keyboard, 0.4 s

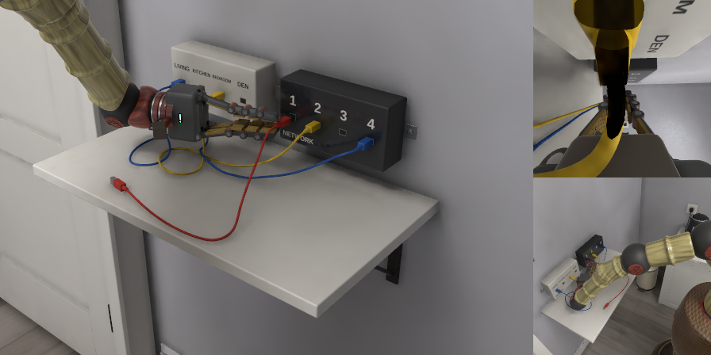R 0 482 1071, 95 0 -30, 1 -100 2, 11. Camera 582, 0 48 88, 100 0 0

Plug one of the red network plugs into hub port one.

> d4 w5 x11
